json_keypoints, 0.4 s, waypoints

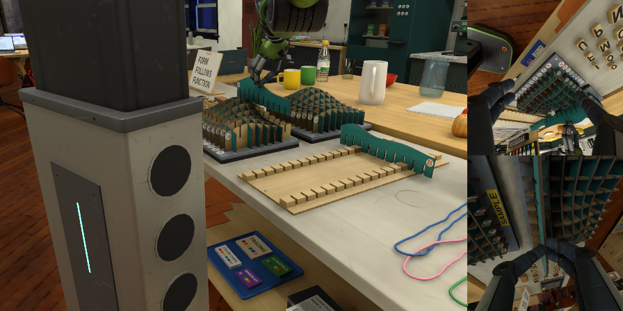R 577 249 175, -5 40 -92, -95 27 17, 0, tips 0 -7 144, 12 8 146, -12 8 147. L 338 485 209, 30 -31 -90, 93 31 20, 94, tips 0 56 146, 12 -55 147, -12 -55 146. Base. Camera -376 -434 381, 72 60 -36, 64 -77 -1
{"right": {"points": [582.8, 201.3, 285.3, 586.2, 246.3, 173.7, 567.3, 251.8, 177.1], "thumb": [0.0, -6.6, 144.3], "index": [11.5, 8.1, 146.1], "middle": [-11.5, 7.9, 146.6]}, "left": {"points": [301.7, 522.1, 317.5, 390.6, 502.9, 220.6, 284.7, 466.9, 197.8], "thumb": [0.0, 56.2, 145.6], "index": [11.5, -55.0, 146.8], "middle": [-11.5, -55.2, 146.3]}, "base": [0.0, 0.0, 0.000]}

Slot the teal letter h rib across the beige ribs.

{"right": {"points": [583.1, 201.9, 254.4, 586.6, 246.9, 142.8, 567.6, 252.3, 146.2], "thumb": [0.0, 16.4, 131.3], "index": [11.5, -13.7, 135.1], "middle": [-11.5, -16.0, 133.7]}, "left": {"points": [301.7, 522.2, 317.4, 391.0, 502.8, 220.8, 284.3, 467.9, 197.3], "thumb": [0.0, 56.5, 145.6], "index": [11.5, -55.2, 146.7], "middle": [-11.5, -55.6, 146.3]}, "base": [0.0, -0.6, 0.001]}
